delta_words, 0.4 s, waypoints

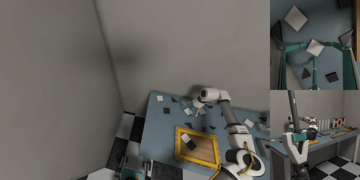R 478 837 332, 0 100 0, -87 0 -49, 74, tips 0 -43 199, 37 22 199, -37 21 200. Base. Camera 859, -1 83 55, 100 1 0

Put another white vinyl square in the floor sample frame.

R right 1 down 11 close 13t500508500i493496500m507496500 B500500500
